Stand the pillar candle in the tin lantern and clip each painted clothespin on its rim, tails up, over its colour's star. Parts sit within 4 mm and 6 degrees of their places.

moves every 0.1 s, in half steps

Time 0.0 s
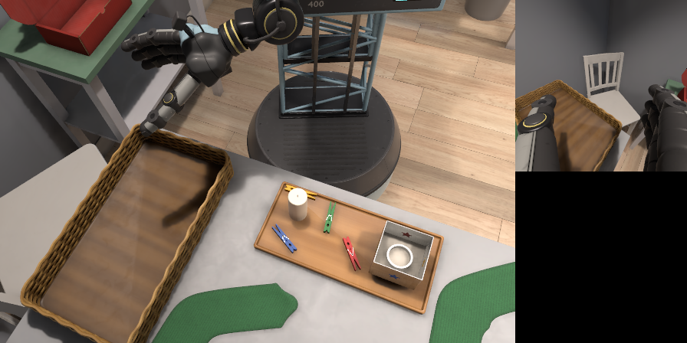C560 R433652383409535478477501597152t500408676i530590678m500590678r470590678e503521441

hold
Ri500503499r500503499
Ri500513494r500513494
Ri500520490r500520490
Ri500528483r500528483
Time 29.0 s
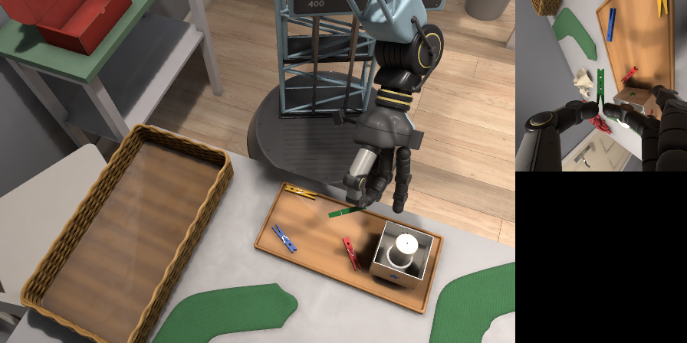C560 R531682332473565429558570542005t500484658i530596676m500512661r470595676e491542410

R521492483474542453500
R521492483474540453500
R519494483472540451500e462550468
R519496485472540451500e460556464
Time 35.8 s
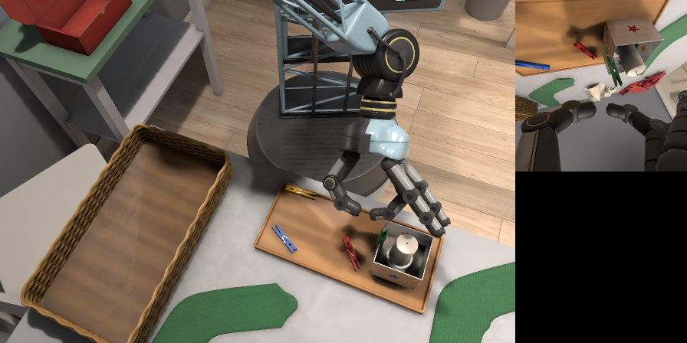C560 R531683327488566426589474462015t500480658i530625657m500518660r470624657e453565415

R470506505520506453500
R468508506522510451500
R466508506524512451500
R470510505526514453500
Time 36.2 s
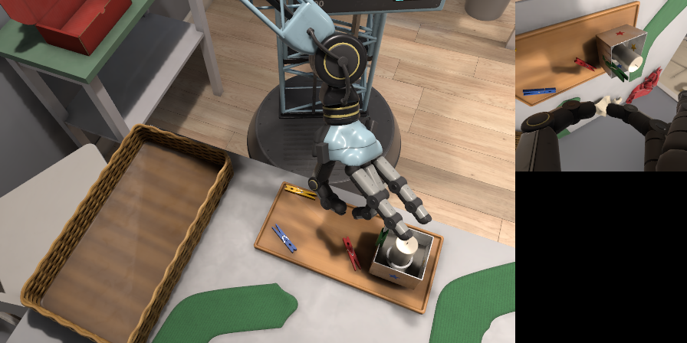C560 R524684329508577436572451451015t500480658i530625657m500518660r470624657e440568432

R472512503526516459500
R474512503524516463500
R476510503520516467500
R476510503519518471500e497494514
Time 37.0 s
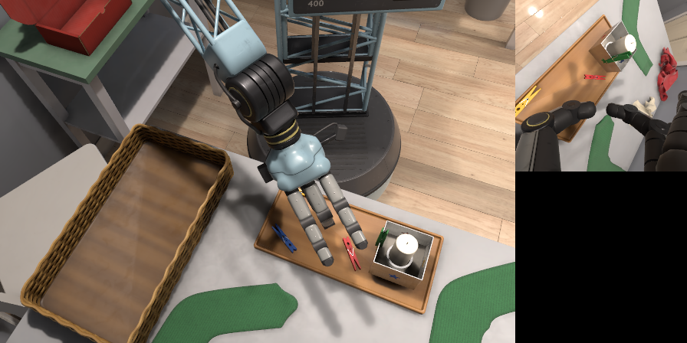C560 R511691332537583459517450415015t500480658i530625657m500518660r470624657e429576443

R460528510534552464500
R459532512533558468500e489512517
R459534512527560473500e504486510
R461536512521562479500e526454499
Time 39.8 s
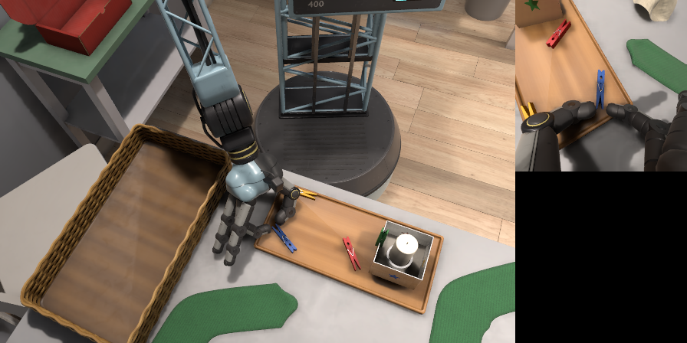C560 R488719338526582448419489442015t500480658i530625657m500518660r470624657e451560425

R502508502
R500500500
hold
hold
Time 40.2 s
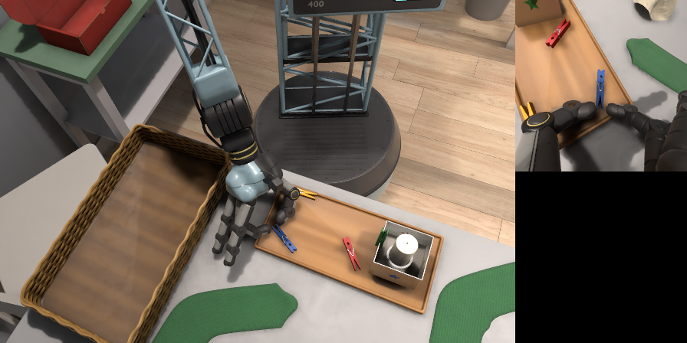C560 R488719338526582448419489442015t500480658i530625657m500518660r470624657e451560425

hold
hold
hold
hold
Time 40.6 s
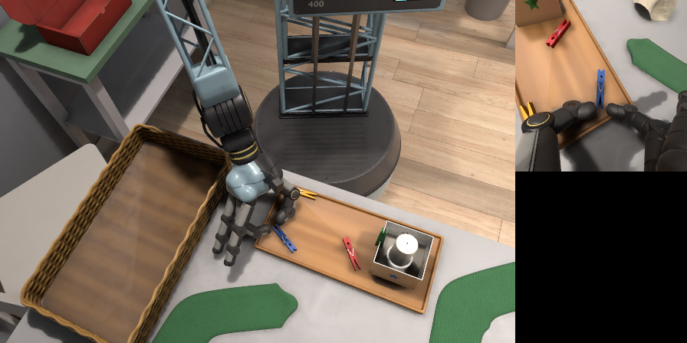C560 R488719338526582448419489442015t500480658i530625657m500518660r470624657e451560425

Rt500499501
Rt500503500m500496499
Rt500504500m500494499
Rt500505500m500495500
Rt500504500m500495500
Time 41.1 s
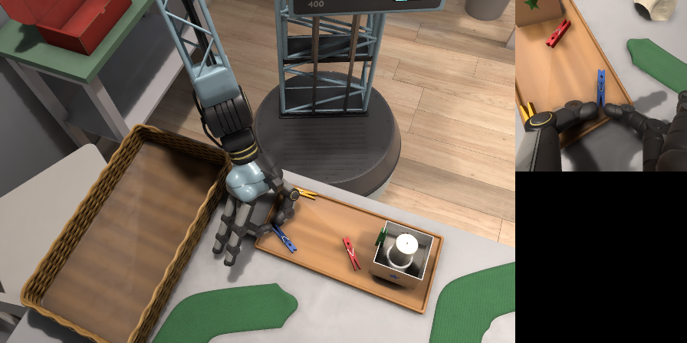C560 R488719338526582448419489442007t500484658i530625657m500514660r470624657e451560425

Rt500499500m500499500
Rt500500499i500496503m500496498r500498501
R502500500t500501498i500493506m500496497r500495504
Rt500503498i500493506m500495497r500493506
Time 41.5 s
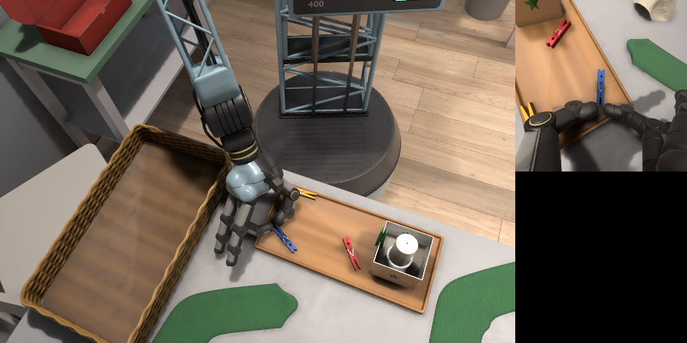C560 R488719338526582448419489442006t500483657i530620660m500512659r470621660e451560425

Ri500492506m500496498r500492506
Rt500503499i500492506r500492506
R500498500t500502499i500492506m500498499r500493505
R500494500i500493505r500493504
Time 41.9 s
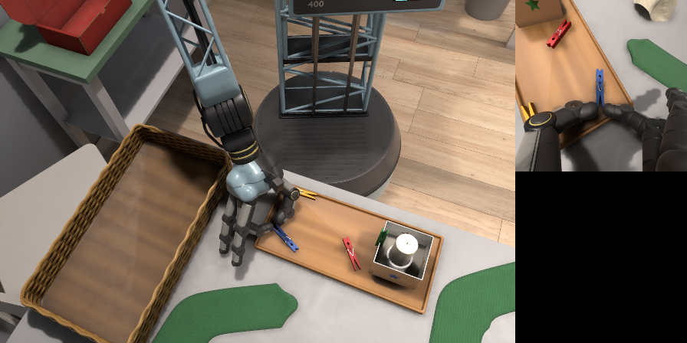C560 R488718338526582448419489442006t500484657i530611667m500513659r470612667e451560425

R500490500r500495503
R500484500i500498501r500498501
R500478502
R498474502
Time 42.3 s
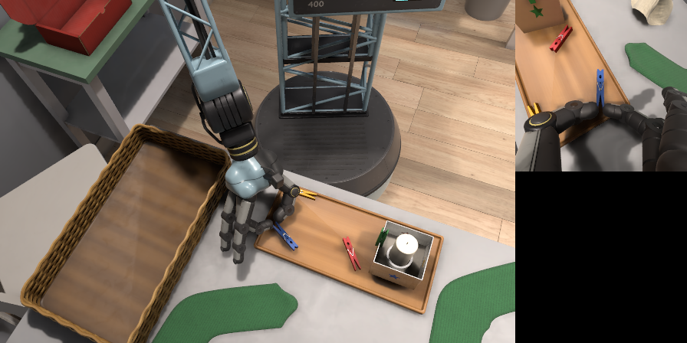C560 R488715338526582448419489442006t500484657i530608669m500513659r470608669e451558428

R500478500
Ri500501499
hold
hold
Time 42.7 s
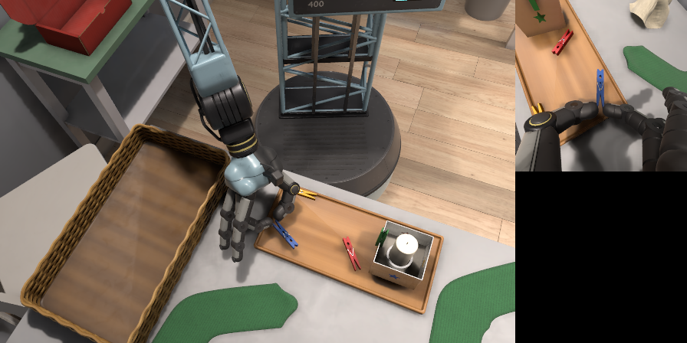C560 R488713338526582448419489442006t500484657i530609669m500513659r470608669e450557430

R502486498
R506470498500500504500
R514454493503500512500
R525448489507498518500m500497499
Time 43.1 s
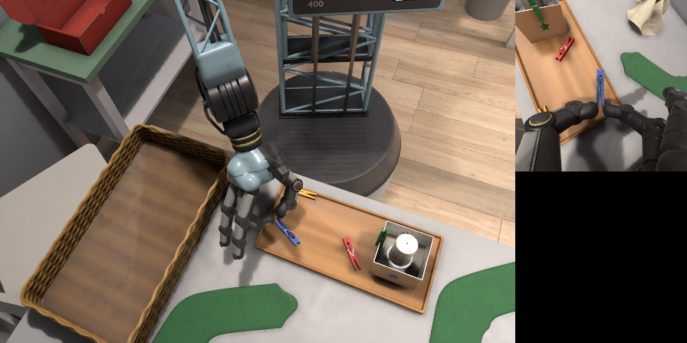C560 R489707337523583449420486442006t500484657i530609668m500513659r470608669e457550430

R527456487509498520500t500502499i500498501m500496499r500499501
R525466489509498518500t500503499i500495503m500495498r500496503
R525472487509498518500i500494504r500493504
R523476487507498518500t500504498i500493504m500494497r500493504
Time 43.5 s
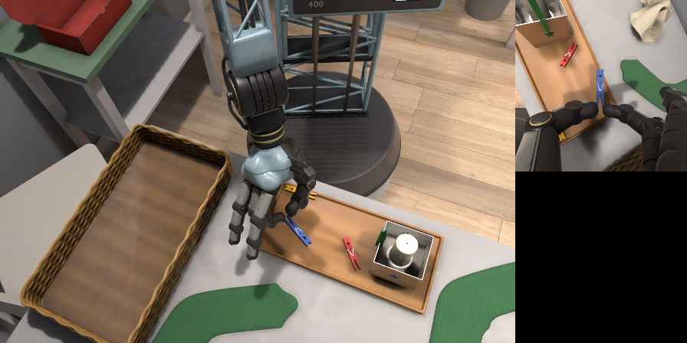C560 R496698334511589455423479439005t500484658i530604671m500512660r470604672e478538425

R523478487507496518500i500492504r500494503
R523480489509498518500t500505498i500493504m500493497r500494503
R523480489509498518500t500504498i500495503m500494497r500494503
R529480485511496519500i500496502e585482482
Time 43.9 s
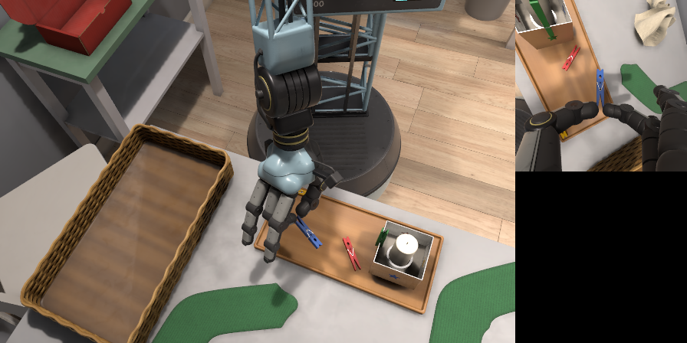C560 R501693332500592461428473436005t500484658i530597676m500512660r470597675e497532421

R531480482511496523500r500497501e583486482
R535480482513496525500e581492482
R539476478515496529500e577498480
R545476476520496531500e569504475
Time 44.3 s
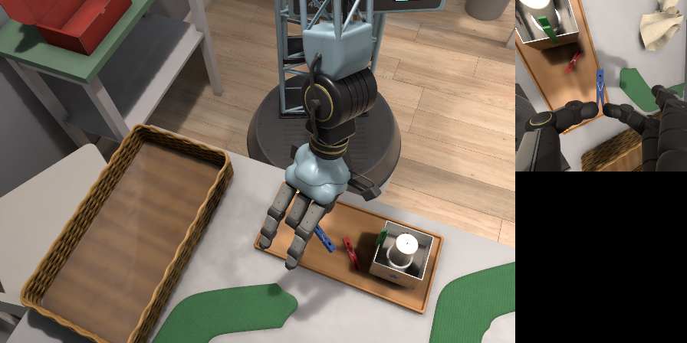C560 R509688327483594470436467431005t500484658i530594676m500512660r470595676e514530417

R547478474520494531500e561512469
R547482474522494531500e560518463
R547482476522494531500e562524457
R549484476524494531500
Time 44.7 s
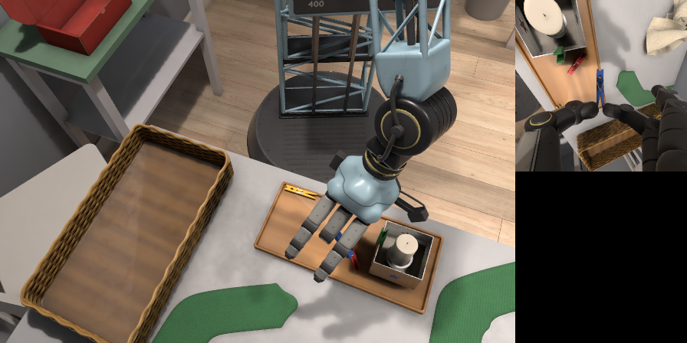C560 R519684322464592484447465423005t500484658i530594676m500512660r470595676e527533410

R547486474523496529500
R547490474525496529500
R547492474527496529500
R549492474527496527500
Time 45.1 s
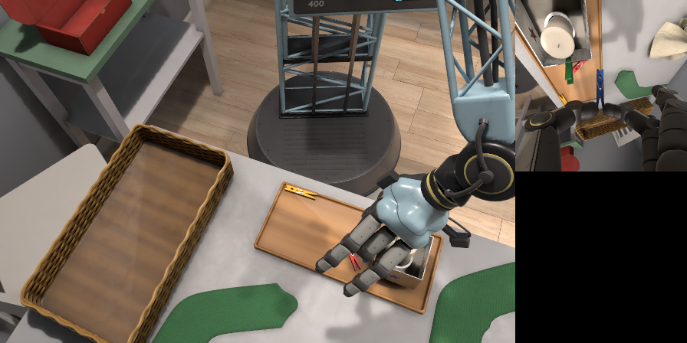C560 R529681317445584500456471415005t500484658i530594676m500512660r470595676e538542399

R547494474527496527500
R545496474527496527500
R547498474529498525500
R547502474529498525500
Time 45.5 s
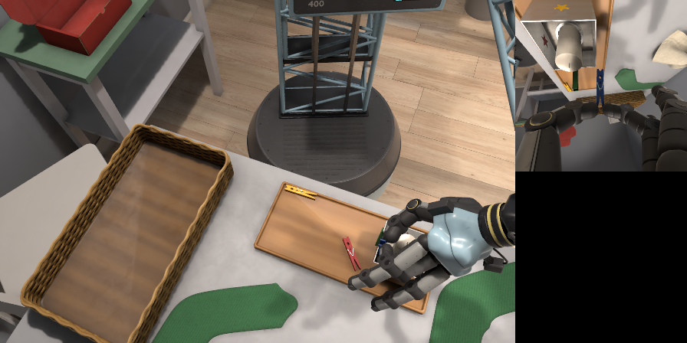C560 R538679312433573513461481410005t500484658i530594676m500512660r470595676e549557387

R543506474529498525500
R539510476527498521500e546590452
R531514480521500517500e534580460
R519516487515500513500
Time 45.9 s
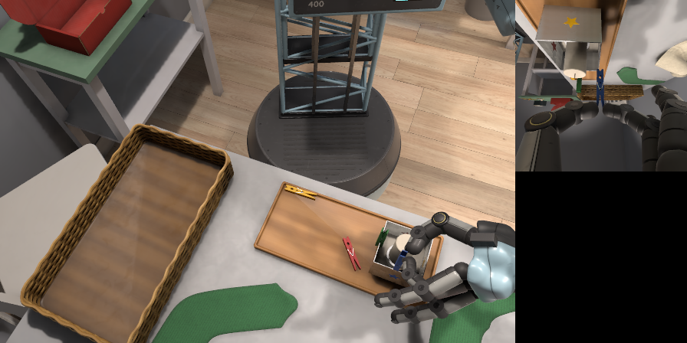C560 R546681307423558525464492407005t500484658i530594676m500512660r470595676e560575377

R510516494510500508500
R502512496
R498506498t500502499i500503499m500496498r500503499
R500502500i500508496m500497498r500507497
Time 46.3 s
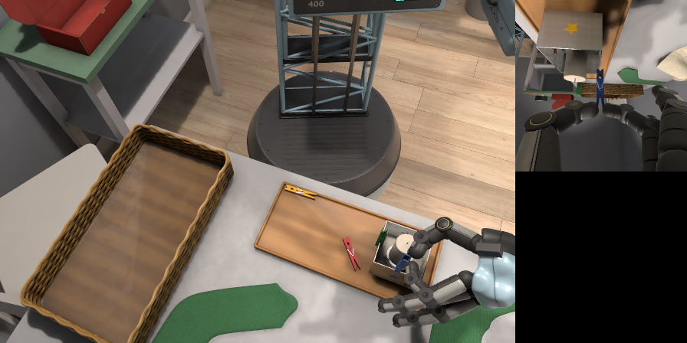C560 R548683306421554528464496407005t500484658i530596676m500512660r470596675e562581374

Ri500510495r500510495
Ri500510495r500509495
R500500500500500502500t500504498i500507496m500494497r500507496
R500502502t500506497i500501499m500491495r500501499
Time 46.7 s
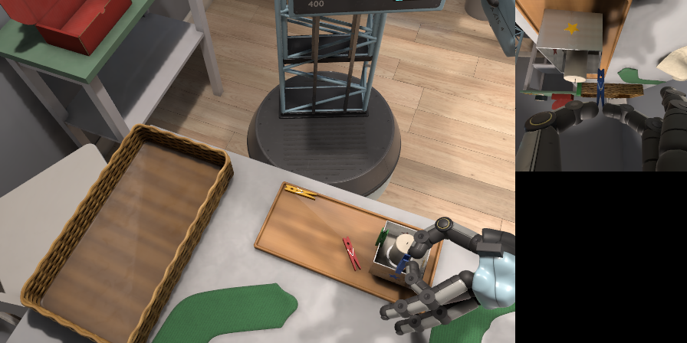C560 R548683306420553528464495407005t500484658i530607670m500512660r470606670e562581374

R500506502502500504500t500507496i500496502m500489494r500495503
R498506502502500504500i500493504r500492504
R500506500i500492504r500492504
R500502500500500502500t500507496i500493503r500494503
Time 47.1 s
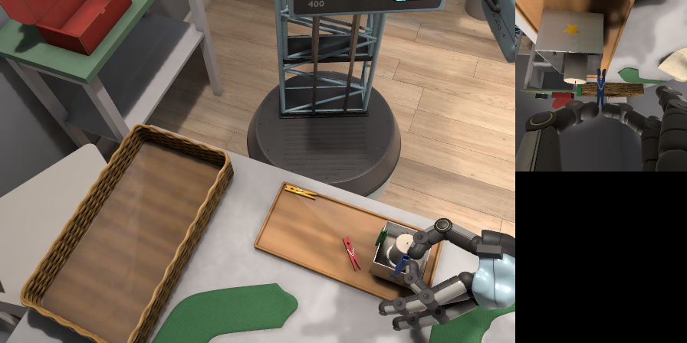C560 R548684307419552529464495407003t500484658i530599674m500511660r470598674e563583374

Ri500495502r500496502
hold
hold
R498500502
R500502504502500498500
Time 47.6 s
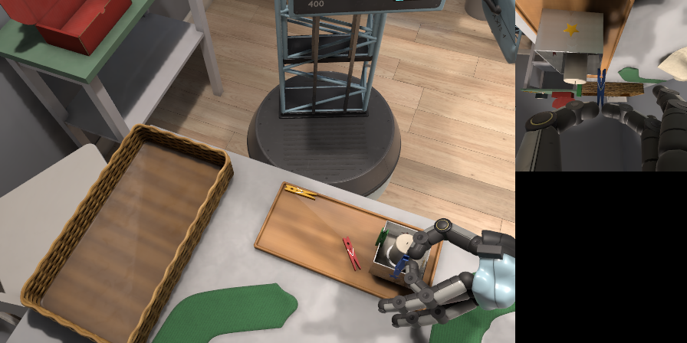C560 R548684307419551529464495407003t500485658i530596675m500511660r470596676e564583373

R500504502504500496500
R500508500
R500510500
R500510502
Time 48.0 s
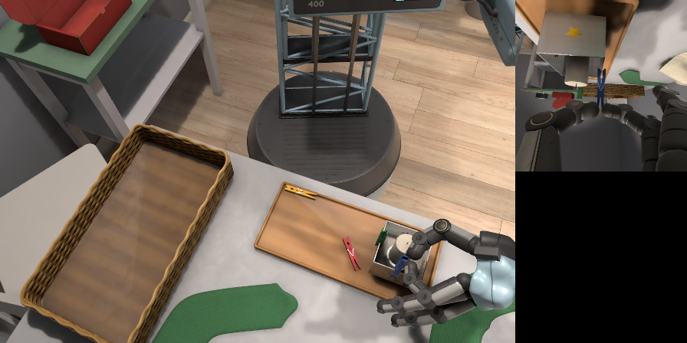C560 R548686307420552529464498407003t500485658i530596675m500511660r470596676e563584373

R500510502
R500512500
R500510500
R500510500
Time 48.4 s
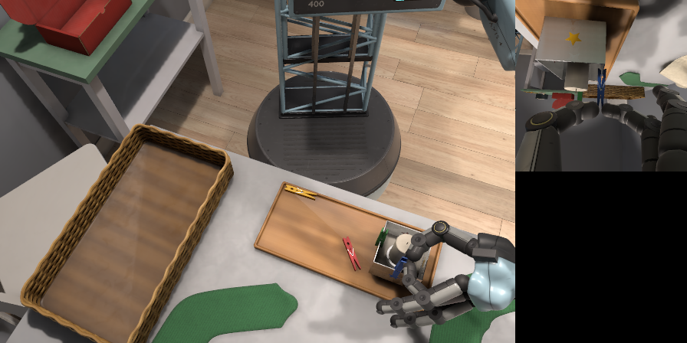C560 R548688307420552529464497407003t500485658i530596675m500511659r470596676e563585372

R498508500
R500506500
R500504500
hold
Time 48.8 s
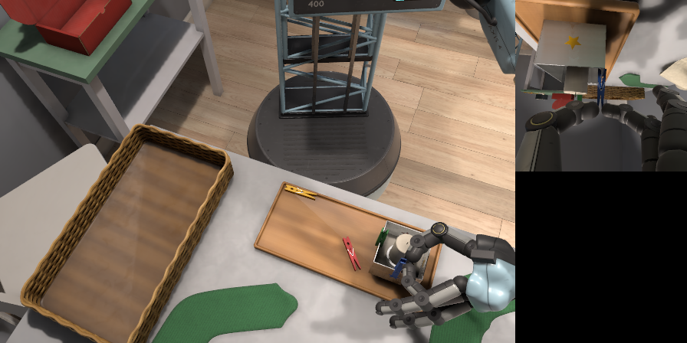C560 R548690307420552529464497407003t500485658i530596675m500511659r470596676e564586372

hold
hold
hold
hold
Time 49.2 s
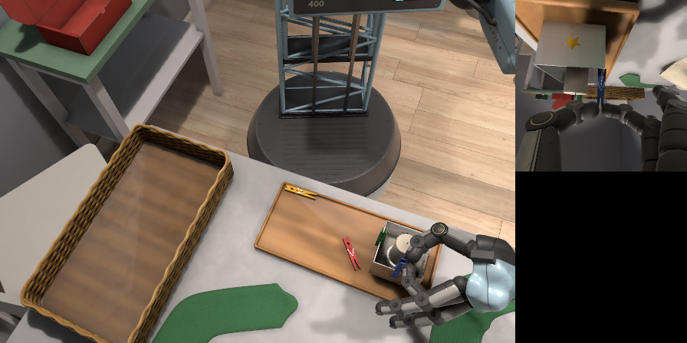C560 R548690307420552529464497407003t500485658i530596675m500511659r470596676e564586372

Rt500505497m500494497
Rt500501499m500498499
Rt500499500m500501500
hold
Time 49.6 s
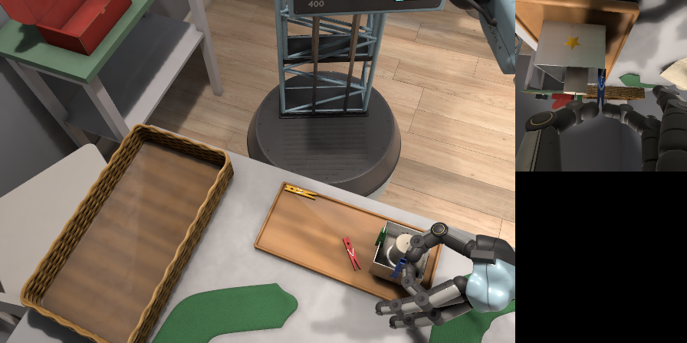C560 R548690307420552529464497407004t500484658i530596675m500511660r470596676e564586372

Rt500498500m500501500
Rt500497500i500505498m500503500r500505497
Rt500495500i500511495m500506500r500511494
Rt500497500i500515492r500515492
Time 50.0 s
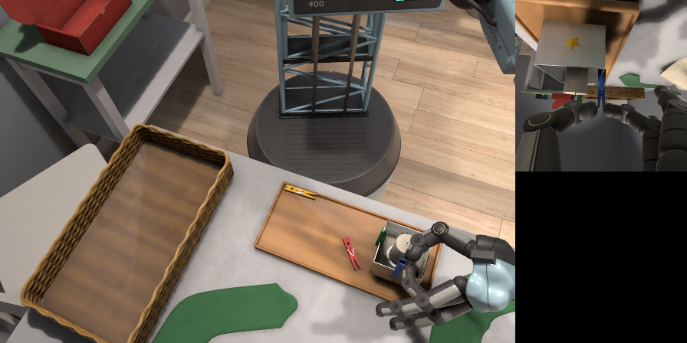C560 R548690307420552529464497407009t500482658i530601674m500514660r470600673e564586372

Ri500516490r500514492
Ri500514490r500513491
Ri500512490r500513491
Ri500509493r500511492
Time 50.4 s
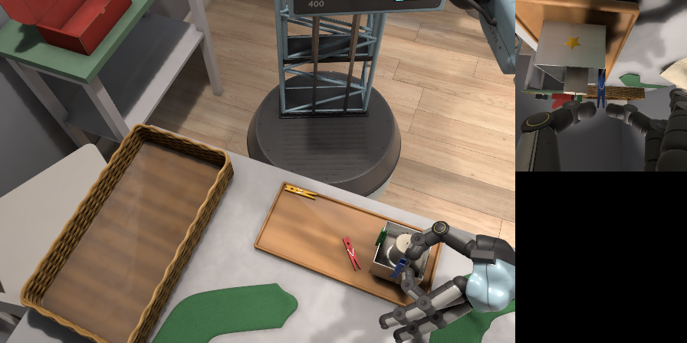C560 R548690307420552529464497407014t500480658i530618662m500518660r470617663e564586372

Ri500506495
hold
Rr500501499
R498496502i500503497
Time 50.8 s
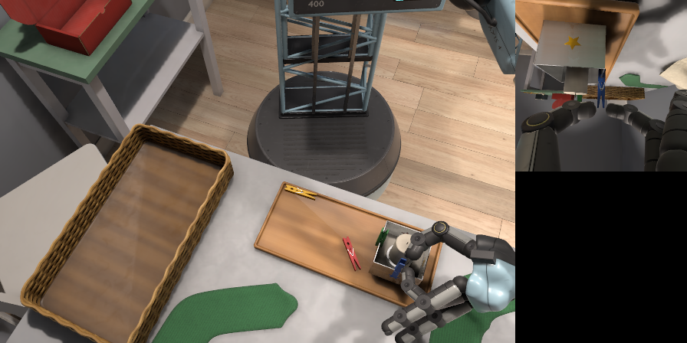C560 R548690307420552529464497407015t500480658i530622659m500518660r470623658e564586372

R498482502500500498500
R494466506502498494500
R485448517507492484500r500502498
R475436525511488471500
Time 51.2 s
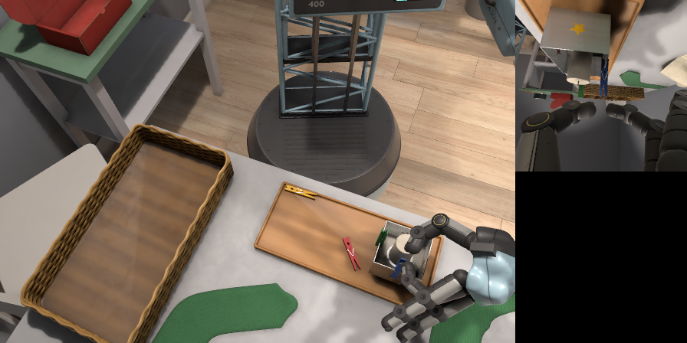C560 R547685308421554529466500406015t500480658i530622659m500518660r470623658e560578375

R467438532512484463500e418398544
R466450536516480459500
R464462538518478457500
R464468538518476457500
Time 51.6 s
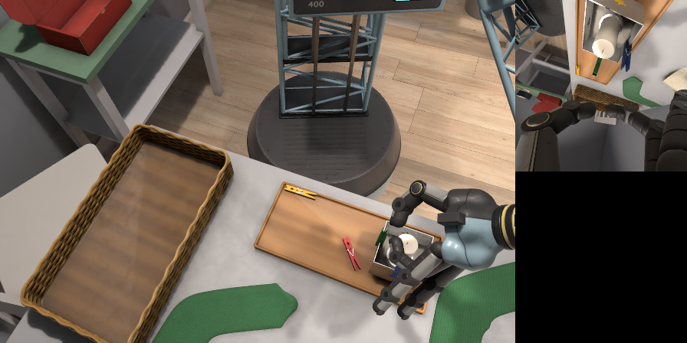C560 R540673315435571525482518403015t500480658i530622659m500518660r470623659e542557386

R462474538518472457500
R460478538518470457500
R460484538518470457500
R462490538518470457500
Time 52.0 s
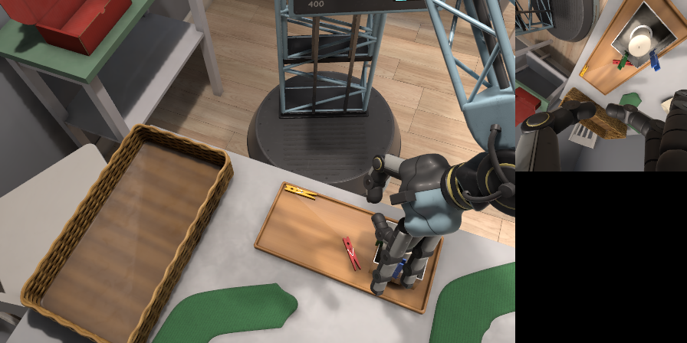C560 R533668324454586524512532406015t500480658i530622659m500518660r470623659e524544397

R462494536518468459500
R462498536518468459500e414486536
R462504536516468457500
R460508536516468457500
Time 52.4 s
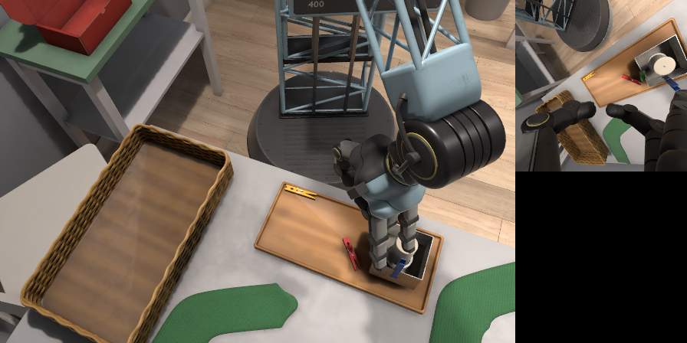C560 R525668332476593526545535418015t500480658i530622659m500518660r470623659e507540406

R460512536516468459500
R462520534514470457500
R460528534514470457500
R460534534514472457500
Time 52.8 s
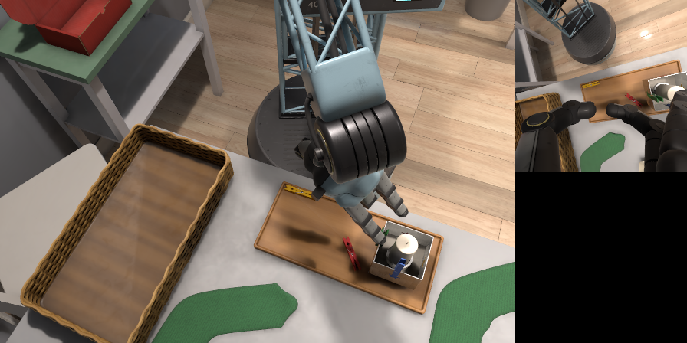C560 R517671340498594533573524436015t500480658i530622659m500518660r470623659e489543410

R464544534514474457500
R464554534512476457500e400568495
R465566532510480461500e403578491
R469576528508484466500
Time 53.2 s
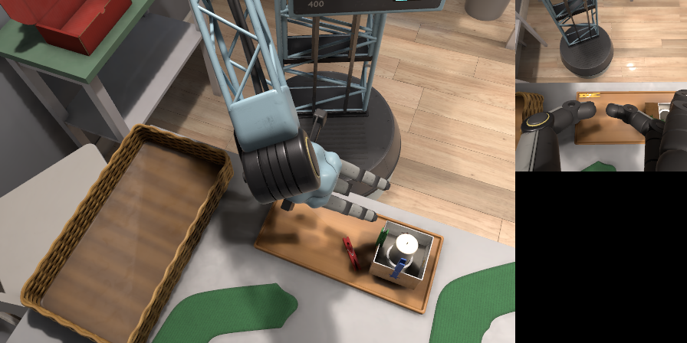C560 R508684349522587544590500456015t500480658i530622659m500518660r470623659e468557410

R477586521507488474500
R485588515503492480500
R490576508501496488500
R494560504
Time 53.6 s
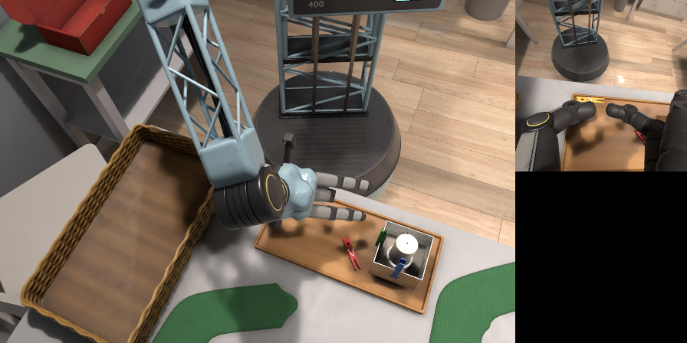C560 R505702353532581549592487462015t500480658i530622659m500518660r470623659e457573405

R500540502500500500500
R500522500
R500510500
R500502500
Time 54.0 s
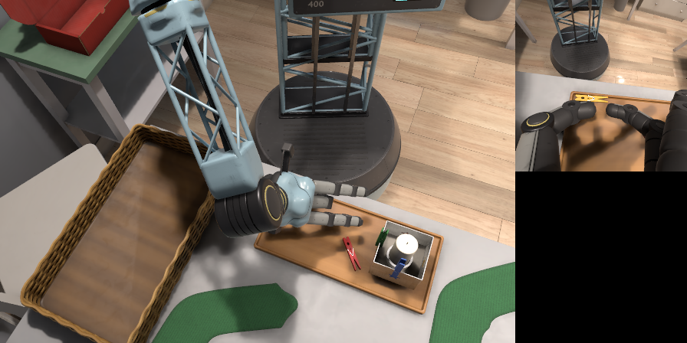C560 R505708353532581549592486462015t500480658i530622659m500518660r470623659e456577403

hold
hold
R500500502
R502504504
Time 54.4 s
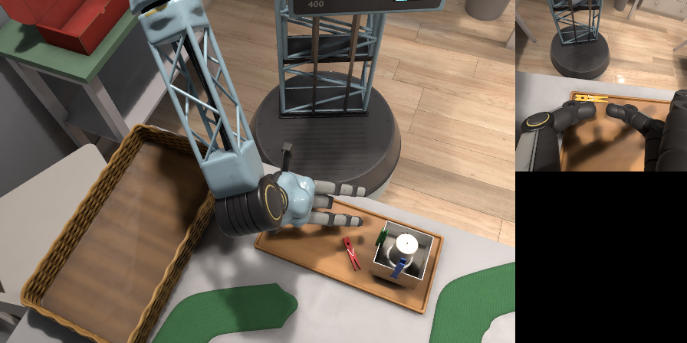C560 R505708353532581549592487462015t500480658i530622659m500518660r470623659e456577403

R504506508
R504508508
R504506508
R504506508
